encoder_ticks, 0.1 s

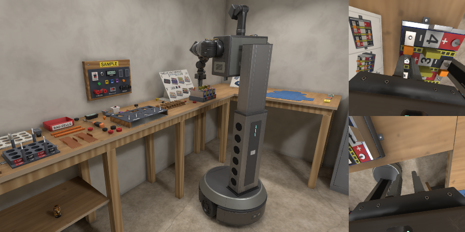R joints 106 38 -118 109 -69 6 -44, 501 -290 1033, 0 0 -100, 38 -92 0, 27. L joints 93 -18 -124 47 -65 26 -94, 592 -44 971, -1 0 -100, -96 -29 1, 14. Torso joints 838. Base. Camera -1140 1154 1321, 84 -44 -30, -46 -89 0
3257,2485,705,3285,1261,2122,1546,27,3108,1842,634,2579,1312,2345,982,14,838,0,0,2048

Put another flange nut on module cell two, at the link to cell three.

3257,2485,705,3284,1261,2122,1546,27,3117,1846,640,2590,1307,2345,984,25,838,0,0,2048
